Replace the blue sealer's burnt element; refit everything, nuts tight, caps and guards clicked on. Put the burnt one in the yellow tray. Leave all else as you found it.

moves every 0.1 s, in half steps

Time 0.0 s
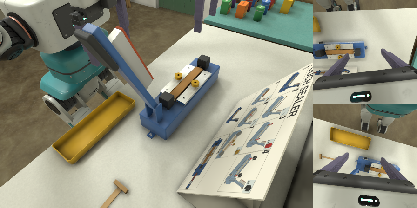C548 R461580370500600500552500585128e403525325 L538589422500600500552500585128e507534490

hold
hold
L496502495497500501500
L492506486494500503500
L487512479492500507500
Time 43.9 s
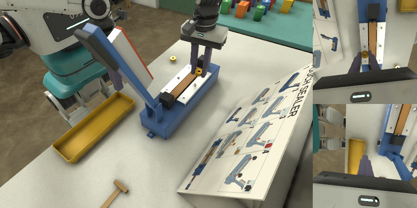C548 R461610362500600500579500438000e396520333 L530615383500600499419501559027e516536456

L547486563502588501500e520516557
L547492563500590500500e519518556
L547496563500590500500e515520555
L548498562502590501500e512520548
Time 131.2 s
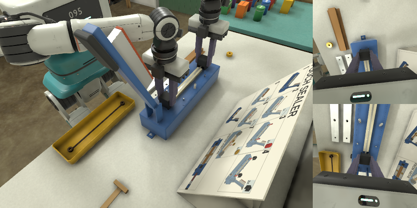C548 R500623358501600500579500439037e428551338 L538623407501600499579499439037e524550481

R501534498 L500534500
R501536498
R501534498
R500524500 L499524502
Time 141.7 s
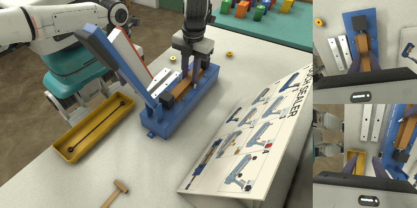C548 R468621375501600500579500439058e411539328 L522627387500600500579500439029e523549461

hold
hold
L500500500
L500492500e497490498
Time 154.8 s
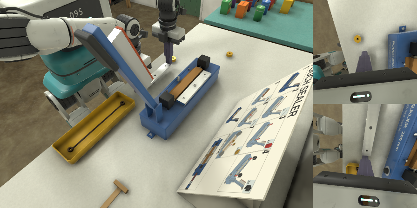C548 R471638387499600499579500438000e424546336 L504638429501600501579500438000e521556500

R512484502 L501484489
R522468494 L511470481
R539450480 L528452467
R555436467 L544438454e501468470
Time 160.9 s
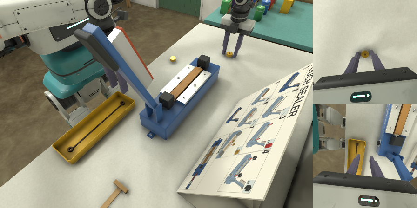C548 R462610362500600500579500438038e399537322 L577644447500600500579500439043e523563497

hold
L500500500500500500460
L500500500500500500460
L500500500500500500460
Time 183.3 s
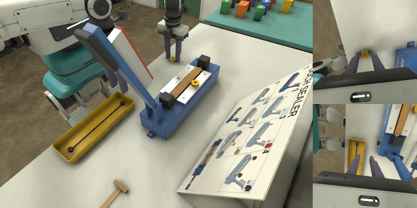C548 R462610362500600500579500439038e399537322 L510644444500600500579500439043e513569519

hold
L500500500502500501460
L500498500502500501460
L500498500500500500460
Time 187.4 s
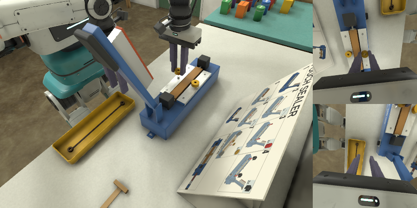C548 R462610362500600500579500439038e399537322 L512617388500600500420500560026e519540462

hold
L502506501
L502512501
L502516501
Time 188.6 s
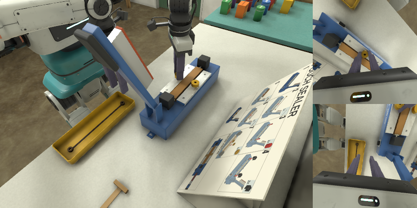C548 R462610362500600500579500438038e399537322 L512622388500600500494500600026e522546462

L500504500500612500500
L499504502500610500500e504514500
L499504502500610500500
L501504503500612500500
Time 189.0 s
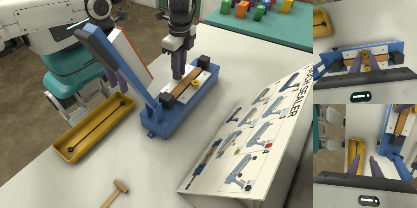C548 R462610362500600500579500438038e399537322 L512622388500600500570500572026e523549463

L501504503502612501500e504514500
L501504503500610500500
L501504503500610500500
L501504503502612501500e503510499
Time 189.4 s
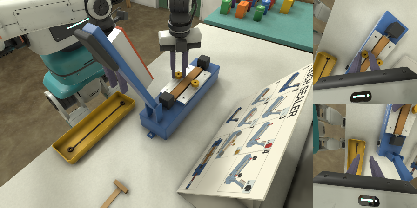C548 R462610362500600500579500438038e399537322 L512622388500600500600500496026e524553463

L501504503502612501500
L502504504501610498500
L502504504501610498500e503510499
L502504504501610498500
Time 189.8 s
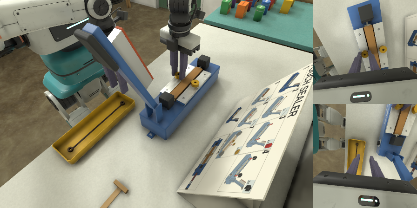C548 R462610362500600500579500438038e399537322 L511622388500600500564500423026e524555462

L503504502501610498500
L503504502501612498500e502508501
L503504502500612500500
L503504502501610498500
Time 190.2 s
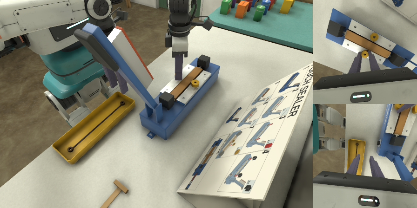C548 R461610362500600500579500439038e399537322 L511622388500600500485500401026e525557462

L503504502501610498500e502508501
L503504502500610500500
L504502500500604500500
L503500499500564500500
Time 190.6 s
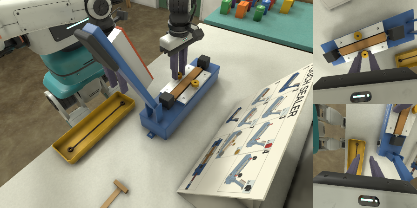C548 R462610362500600500579500439038e399537322 L511622388500600500421500439026e525559462

L503498499498522499500
L503496499
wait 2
L503496499500500500513
hold
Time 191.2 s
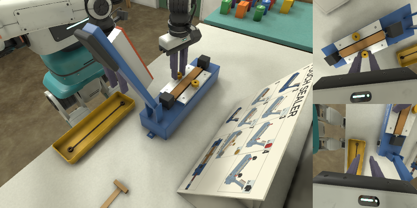C548 R462610362500600500579500438038e399537322 L512622388500600500418500442026e525560462

hold
hold
hold
hold
L497504498
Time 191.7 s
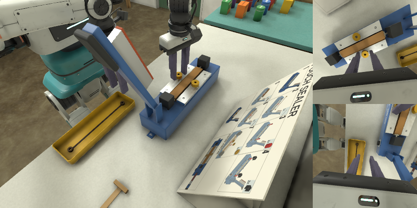C548 R462610362500600500579500438038e399537322 L512622388500600500418500442039e525559462

L491508495
L495508488
L505504480e496496479
L509502473e494490478
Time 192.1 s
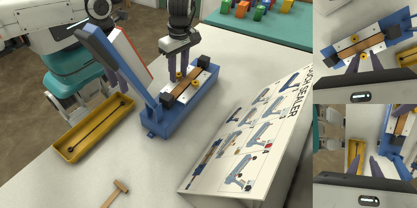C548 R462610362500600500579500438038e399537322 L512623386500600500418500442039e525559460

L502500469e494498474
L488500468e493500471
L475500475
L467500486
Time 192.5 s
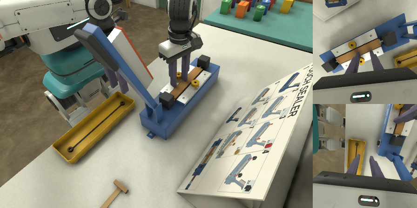C548 R462610362500600500579500438038e399537322 L511623380500600500418500442039e523559454

L465500496
L466500511
L471500527502500501500
L480500535
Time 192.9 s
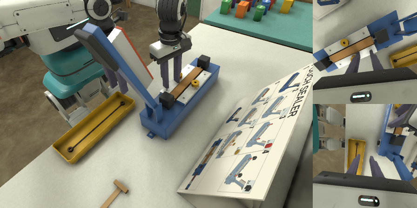C548 R461610362500600500579500438038e398537322 L504623379500600499418500443038e523559454

L486498533
L492500535
L501498535
L514500536
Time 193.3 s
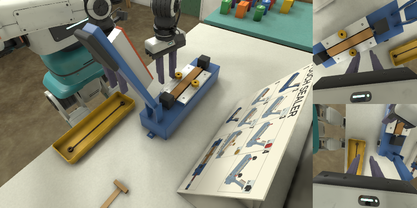C548 R461610362500600500579500438038e398537322 L501623385500600499418499443038e525559459

L530500528
L535498515
L535498504
L534498489
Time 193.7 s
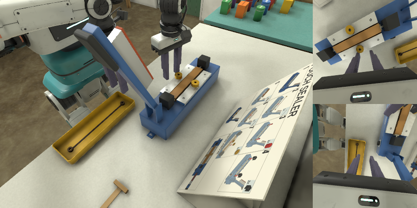C548 R462610363500600500579500439038e399537322 L506623391500600500418500442039e526560464

L528498475e496492486
L521500471
L518500471
L511500472
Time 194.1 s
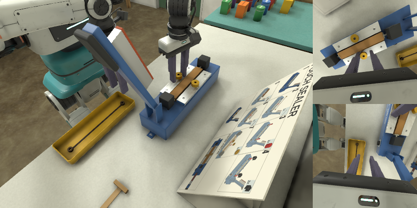C548 R462610362500600500579500439038e399537322 L512623386500600500418500442039e525559460

L500500468
L488500468
L474498474
L467498486
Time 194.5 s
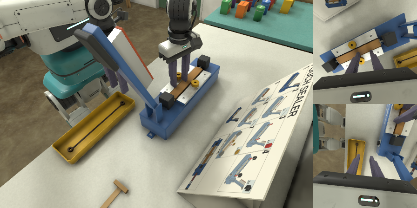C548 R462610362500600500579500438038e399537322 L511623380501600500418501443039e523559454

L467500497
L466500511
L467500525
L478500536
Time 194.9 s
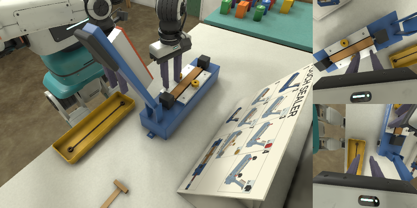C548 R461610362500600500579500438038e398537322 L504623380501600499418500443038e523559453

L485500535
L491500536e503490523
L501500535e505492528
L514500536
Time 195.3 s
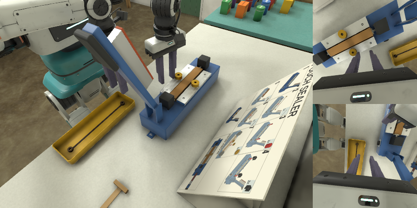C548 R461610362500600500579500438038e398537322 L501623385500600499418499443038e524558459

L529500530
L535500515
L535500504
L535500490
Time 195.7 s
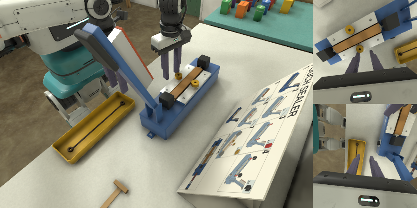C548 R461610363500600500579500439038e399537322 L506623391500600500418500442039e525559464

L530498476
L519498479
L515500494
L510500506500476500500
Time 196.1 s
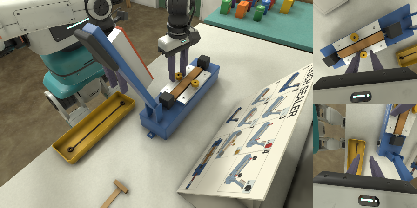C548 R462610362500600500579500438038e399537322 L511623388500600500418500443039e525559462

L506500506500430500500e500494504
L502500501501400498500e498486503
L500500500501392498500
L500500500500390500500
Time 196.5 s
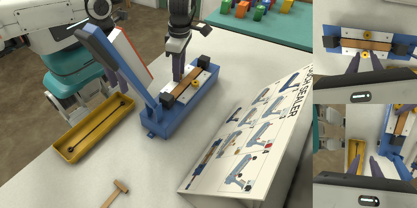C548 R462610362500600500579500438038e399537322 L512623388500600500471500404039e525558462

L499500502500390500500e498488503
L499500502500390500500
L500500500500392500500
L500502500500392500500e498492499
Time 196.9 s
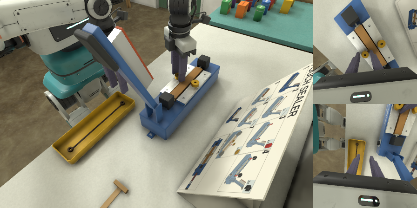C548 R462610362500600500579500438038e399537322 L512623389500600500551500414039e525556462

L500500500500390500500
L500498500500390500500e497488501
L500500500500390500500
L500500500500390500500e497488498
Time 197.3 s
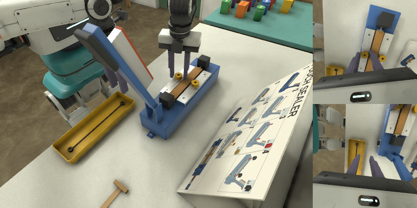C548 R462610362500600500579500438038e399537322 L512623388500600500598500481039e524554463

L500500500500392500500
L498500499500392500500e496486500
L498500499500390500500
L500498500500390500500e496484500
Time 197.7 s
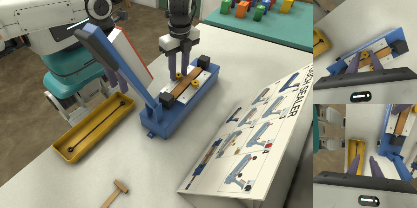C548 R462610362500600500579500438038e399537322 L512623388500600500580500560039e523551462

L500500500500390500500
L500500500500392500500
L500502500499392502500e496488502
L501500498499390502500
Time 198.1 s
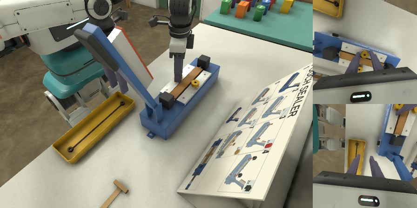C548 R462610362500600500579500438038e399537322 L512623388500600500509500600039e522548463

L500500500500390500500e493480501
L502500501500390500500
L500498500500392500500
L500500500500416500500
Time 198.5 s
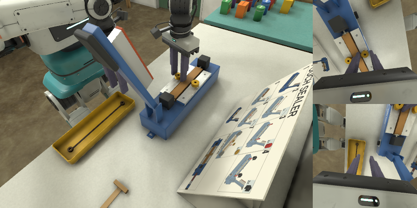C548 R462610362500600500579500439038e399537322 L512623388500600500432500573039e521544462

L500500500500460500500
L500500500500490500500
hold
L500500500500502500461
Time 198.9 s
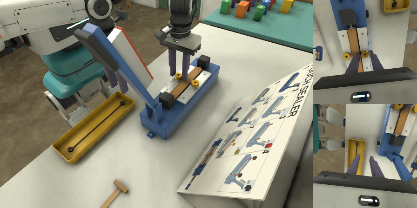C548 R462610362500600500579500439038e399537322 L512623388500600500420500560039e521544462

hold
L500500500500500500500
hold
hold
hold
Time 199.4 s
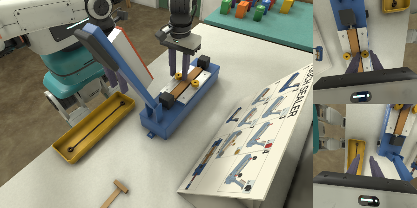C548 R462610362500600500579500438038e399537322 L512623388500600500420500560039e521544462

hold
hold
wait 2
L500500500500546500500e500500500
L500500500500592500500
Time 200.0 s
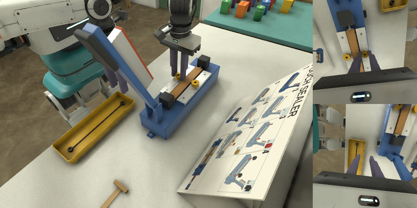C548 R462610362500600500579500438038e399537322 L512623388500600500429500571027e521544462

L500500500500606500500
L500500500500608500500e506514501
L500500500500608500500
L500500500500608500500
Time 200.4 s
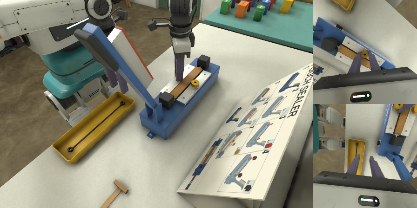C548 R462610362500600500579500438038e399536322 L512623388500600500493500600027e522548462

L499500502500608500500e503512502
L499500502500608500500
L499500502500608500500
L499500502500608500500e503510502
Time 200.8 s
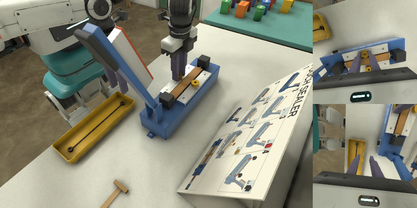C548 R462610362500600500579500438038e399537322 L512623388500600500576500565027e523551462

L501500503500608500500
L501500503500600500500
L501500503500562500500
L502502501500522500500
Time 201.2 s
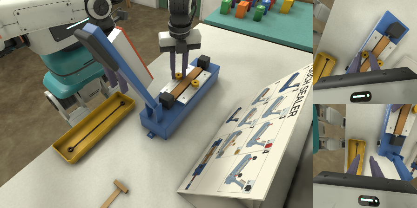C548 R462610362500600500579500438038e399537322 L512623388500600500600500504026e524553462

hold
hold
L502502501500532500500e500500500
L502502501500564500500
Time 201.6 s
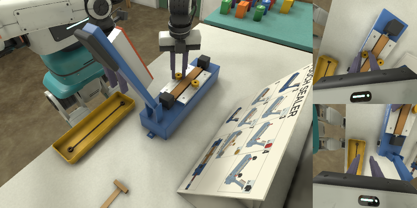C548 R462610362500600500579500438038e399537322 L512623388500600500600500492026e524554463

L502502501500578500500
L502502501500574500500e501504498
L500502500500548500500
hold
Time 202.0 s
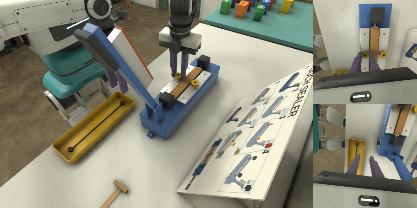C548 R462610362500600500579500438038e399536322 L512623388500600500586500448026e524554463

hold
hold
L500502500501538498500
L500502500501570498500
